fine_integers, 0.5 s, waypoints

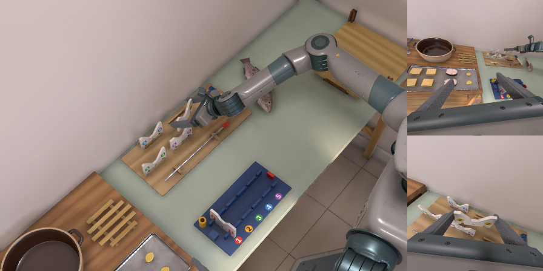R 834 -112 149, 75 7 -66, 10 -99 1, 109. L 456 444 311, 71 -37 -60, -19 -92 35, 128. Base. Camera 158 713 1619, 32 -45 -84, -84 -54 -3
83377,-11172,14856,-28251,-1501,-12880,10897,45610,44415,31098,24940,-456,11222,12800,0,0,0

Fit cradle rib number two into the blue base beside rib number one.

66722,-302,14719,-24315,-9626,-10978,9903,45626,44454,31075,24952,-458,11228,12800,2,4,1
